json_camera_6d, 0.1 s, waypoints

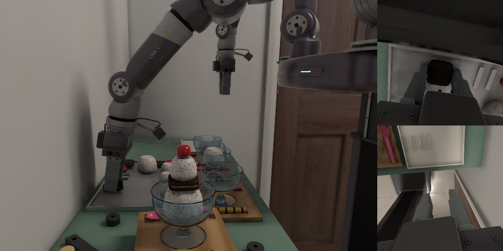R 138 -131 1032, 0 98 18, -14 -18 97, 30. L -176 131 629, -18 97 17, -4 -18 98, 42. Base. Camera 272, 1 -98 -18
{"right": {"position": [0.138, -0.131, 1.032], "rotation": [-0.990, 0.021, -0.142, -0.143, -0.177, 0.974], "gripper": 0.030}, "left": {"position": [-0.176, 0.131, 0.629], "rotation": [-0.983, -0.171, -0.070, -0.039, -0.179, 0.983], "gripper": 0.042}, "base": [0.000, 0.000, 0.000]}

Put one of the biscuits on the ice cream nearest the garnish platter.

{"right": {"position": [0.139, -0.131, 1.033], "rotation": [-0.990, 0.020, -0.142, -0.143, -0.178, 0.973], "gripper": 0.030}, "left": {"position": [-0.168, 0.110, 0.632], "rotation": [-0.983, -0.169, -0.067, -0.036, -0.182, 0.983], "gripper": 0.040}, "base": [0.000, 0.000, -0.001]}
